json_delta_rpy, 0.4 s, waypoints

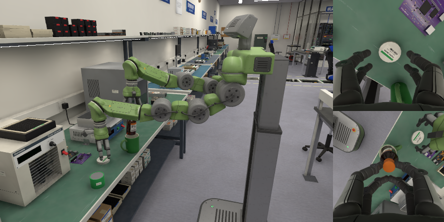R 593 186 1046, 5 5 -100, 82 57 7, 20, tips 18 -16 147, 18 19 146, -18 5 143, -18 -5 143. L 686 351 873, 0 -1 -100, 65 -76 1, 79, tips 18 48 147, 18 -47 146, -18 -48 146, -18 48 146. Camera 70 1233 1451, 28 -90 -33, -96 -29 -1

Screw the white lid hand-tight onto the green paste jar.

{"right": {"position": {"x": -0.7, "y": -1.6, "z": -6.4}, "grip": 0.04, "thumb": {"thumb_x": 1.0, "thumb_y": 25.0, "thumb_z": -13.0}, "index": {"index_x": -1.0, "index_y": -35.0, "index_z": -18.0}, "middle": {"middle_x": 0.0, "middle_y": -21.5, "middle_z": -13.5}, "ring": {"ring_x": 0.0, "ring_y": 22.8, "ring_z": -13.9}}, "left": {"position": {"x": -0.2, "y": 0.2, "z": -0.2}, "thumb": {"thumb_x": 0.0, "thumb_y": 0.2, "thumb_z": 0.0}, "index": {"index_x": 0.0, "index_y": 0.5, "index_z": 0.0}, "middle": {"middle_x": 0.0, "middle_y": 0.4, "middle_z": 0.0}, "ring": {"ring_x": 0.0, "ring_y": -0.3, "ring_z": -0.1}}}
